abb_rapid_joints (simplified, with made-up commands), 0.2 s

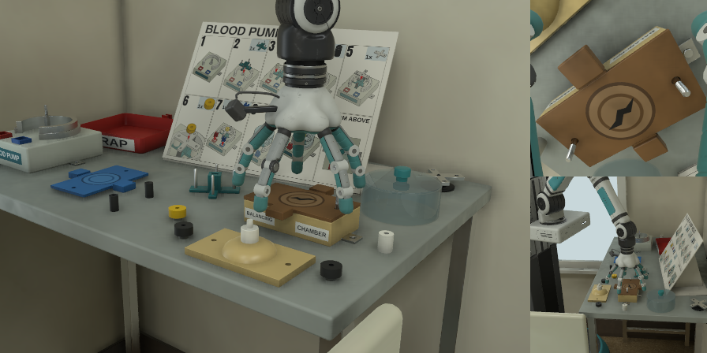R joints 19 38 106 0 36 -35, 554 -168 61, 0 0 -100, 96 27 0, 158, tips 0 -97 142, 91 -30 143, 56 76 143, -55 76 143, -90 -29 143. Torso joints 737. Base. Camera 2 -778 337, 59 75 -30, 79 -62 2
MoveAbsJ [19.0,38.4,105.5,0.3,35.9,-35.1], v10, fine, tool0;
g_MoveTo 158.1;
Set_thumb [0.0,-97.0,142.0];
Set_index [90.6,-29.6,143.2];
Set_middle [55.7,76.4,143.4];
Set_ring [-55.1,76.2,143.5];
Set_little [-90.4,-29.3,143.3];
Set_torso [737.4];
Set_base [0.0,0.0,0.0];

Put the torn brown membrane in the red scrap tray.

MoveAbsJ [18.9,39.3,105.4,0.3,35.1,-35.1], v50, fine, tool0;
Set_thumb [0.0,-98.0,142.0];
Set_index [89.9,-29.0,143.9];
Set_middle [56.7,77.4,142.4];
Set_ring [-57.1,78.2,142.5];
Set_little [-91.4,-29.3,143.3];
